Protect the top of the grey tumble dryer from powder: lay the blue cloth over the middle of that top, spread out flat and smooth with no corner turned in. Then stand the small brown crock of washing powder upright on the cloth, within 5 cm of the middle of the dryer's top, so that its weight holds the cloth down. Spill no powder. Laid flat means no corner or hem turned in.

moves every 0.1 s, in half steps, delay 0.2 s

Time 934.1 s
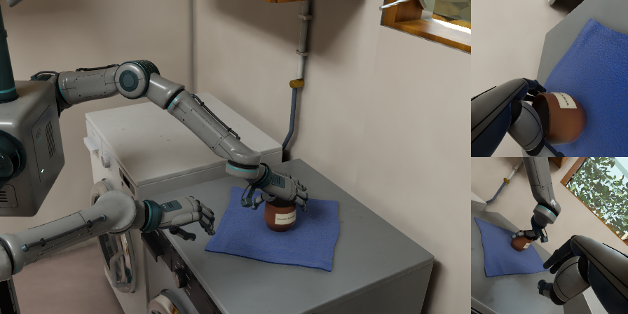C528 R484673490543587526575450544020t515529622i521565623m504565623r488565620l472567608e386634404 L536694548500589546400500499093t515519617i521387613m504386618r487386614l471387590e442612561

L498452501i500511506m500512504r500510505
L497436502t500496502i500509504m500502501r500505502l500508505
L487430505498502497500t500498499i500501500m500497499r500497499l500499499
L470434508496502493500t500504498i500494497m500492498r500494498l500496497
L450436514491502489500t500509495i500486493m500489495r500489495l500491494
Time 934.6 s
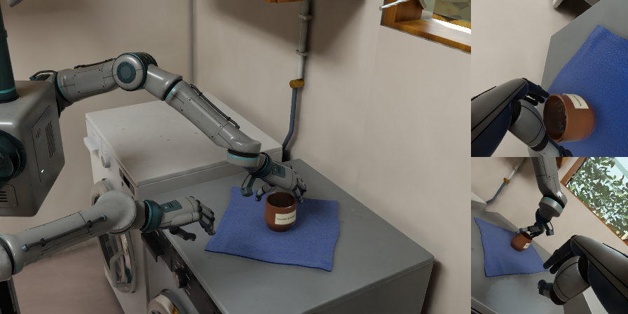C528 R484673490543587526575450544020t515529622i521565623m504565623r488565620l472567608e386634404 L536685548500589546400501499093t515510622i521399620m504399623r487397619l472399599e441606563

L435436518487504484500t499508497i500490495m500493497r500494497l500497498e434398525
L420440521485504481500t497506497i500494496m500494497r500494497l500495496e417398523
L412446524484504479500t501503498
L410450523484504479500t501502499
L412452524484504479500
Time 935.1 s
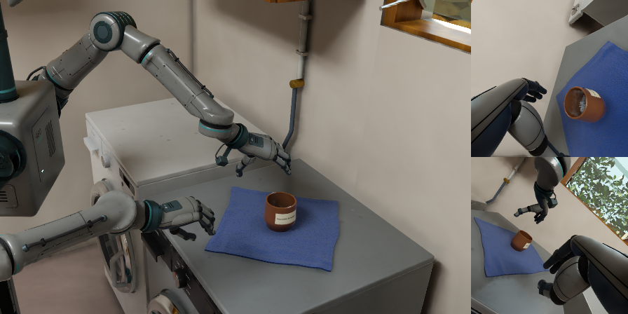C528 R484673490543587526575450544020t515529622i521565623m504565623r488565620l472567608e386634404 L522667551514592538401514502093t514517618i521388615m504388619r487387615l472393595e426581569

L422458520486504483500
L438468516488504486500
L462482510493502492500
L487494505496500497500
hold
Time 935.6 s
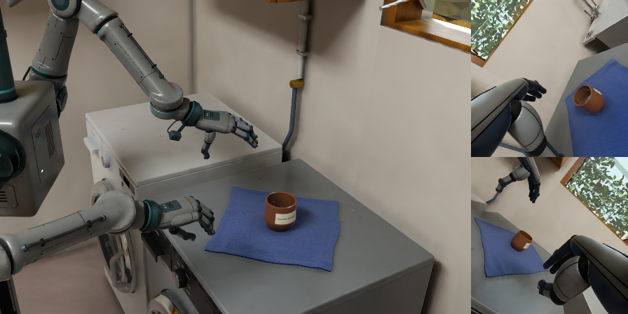C528 R484673490543587526575450544020t515529622i521565623m504565623r488565620l472567608e386634404 L501655555533591524406533503093t515519617i521388614m504386618r487385614l472390592e402565576

hold
hold
L500500500
hold
hold
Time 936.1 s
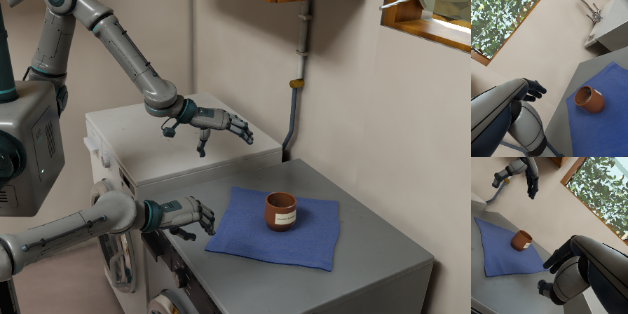C528 R484673489543587526575450544020t515529622i521565623m504565623r488565620l472567608e386634404 L499654556534591522406534503093t515519617i521388614m504386618r487385614l472390592e400564578

hold
hold
hold
hold
hold
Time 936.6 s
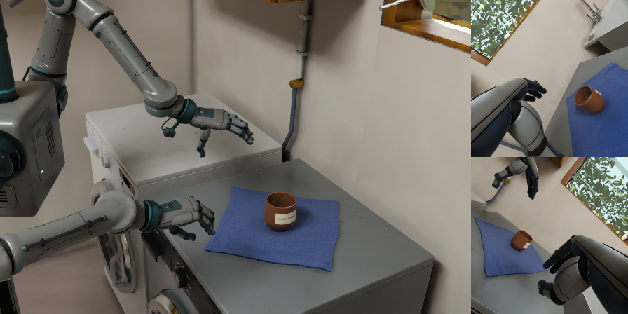C528 R484673490543587526575450544020t515529622i521565623m504565623r488565620l472567608e386634404 L499654556534591523406534503093t515519617i521388614m504386618r487385614l472390592e400565577

hold
hold
hold
hold
hold
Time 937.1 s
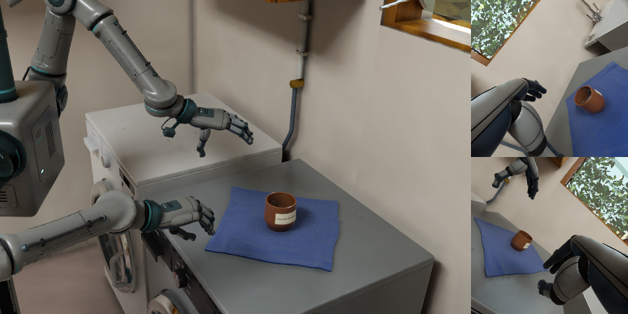C528 R484673490543587526575450544020t515529622i521565623m504565623r488565620l472567608e386634404 L499654556534591523406534503093t515519617i521388614m504386618r487385614l472390592e400565577

done
